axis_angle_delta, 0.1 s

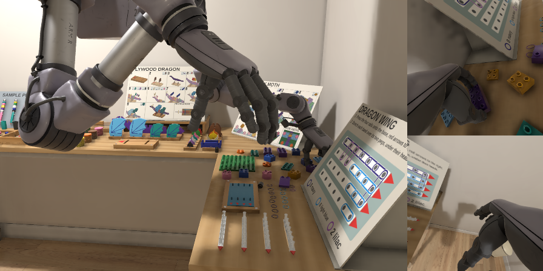R 451 -330 308, 0 0 -100, 100 0 0, 96, tips 15 -12 123, 26 105 124, 5 106 125, -16 106 122, -40 102 103. L 458 390 22, 0 0 -100, -91 41 0, 57, tips 14 -11 124, 24 -83 125, 5 -83 125, -11 -40 61, -27 -38 55. Base. Camera 641 -756 414, -47 85 -25, 88 48 -1

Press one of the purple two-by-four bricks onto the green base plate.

right thumb: 0.0 0.0 0.0; index: 0.0 0.0 0.0; middle: 0.0 0.0 0.0; ring: 0.0 0.0 0.0
left gripper: 4.3; thumb: 0.4 -4.2 -1.2; index: -0.2 2.3 -0.4; middle: 0.0 2.2 -0.6; ring: 0.0 0.0 -0.2; little: 0.0 0.0 -0.1
base: 0.0 0.0 0.0
